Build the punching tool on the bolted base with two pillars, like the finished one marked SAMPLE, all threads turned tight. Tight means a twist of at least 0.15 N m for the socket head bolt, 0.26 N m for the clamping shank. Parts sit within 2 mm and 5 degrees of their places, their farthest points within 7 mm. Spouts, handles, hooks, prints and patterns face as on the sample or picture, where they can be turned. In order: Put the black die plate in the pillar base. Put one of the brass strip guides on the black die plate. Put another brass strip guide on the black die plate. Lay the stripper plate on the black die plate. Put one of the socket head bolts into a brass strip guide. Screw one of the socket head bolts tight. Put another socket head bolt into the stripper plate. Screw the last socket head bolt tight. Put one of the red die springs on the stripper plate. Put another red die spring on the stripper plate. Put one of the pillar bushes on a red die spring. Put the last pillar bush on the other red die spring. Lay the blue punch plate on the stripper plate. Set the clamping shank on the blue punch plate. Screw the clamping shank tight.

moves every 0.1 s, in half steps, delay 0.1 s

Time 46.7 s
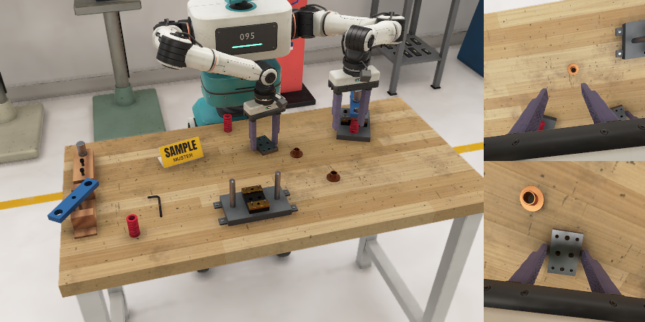C536 R516740601500600500411500454059e453641574 L575696562500600500403500475068e612649624

R500500500500500500490
R500500500500500500490
R500500500500500500490
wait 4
R500496500500500500504
R499492498
R500478493
R498464482500502500500
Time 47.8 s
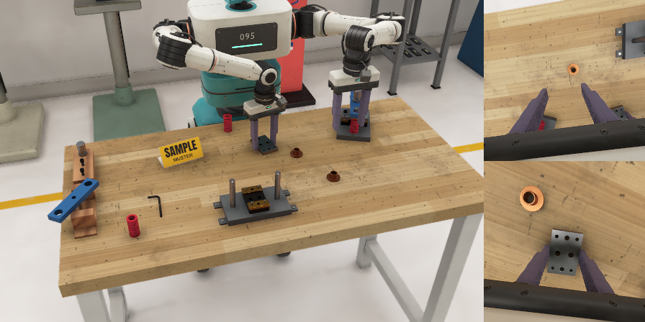C536 R516740601500600500411500454057e453641574 L575696562500600500403500475068e612649624

R497448462500504500500
R493440442500506500500
R491440424500506500500
R490444411499506498500e462482503
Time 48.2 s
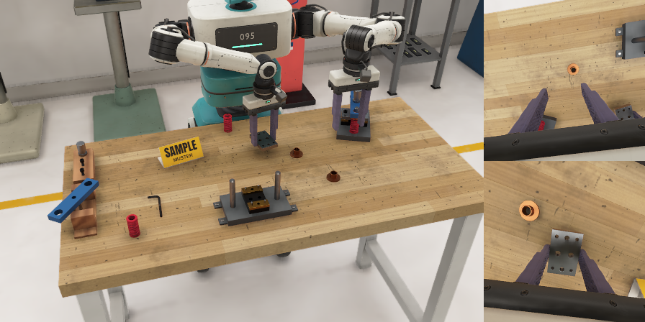C536 R515730593500600501410500456058e446637574 L575696562500600500403500475068e612649624

R489448402497508499500e469486504
R488452398498510501500e477494501
R488456398500510500500e486498500
R489460395500508500500e493500500
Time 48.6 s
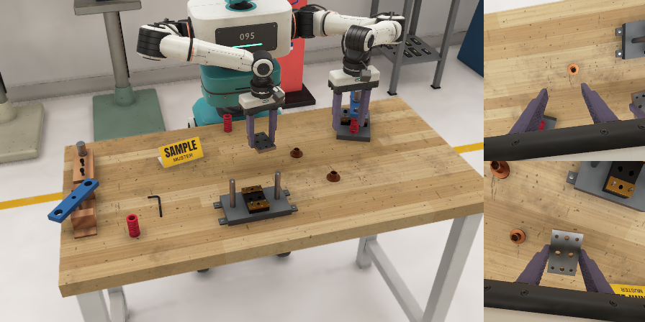C536 R513720575500600500408500460058e439635575 L575696562500600500403500475068e612648624

R489462395497508499500e504502499
R489464395497510499500e512504500
R489470395498510501500e523506499
R487482396498508501500
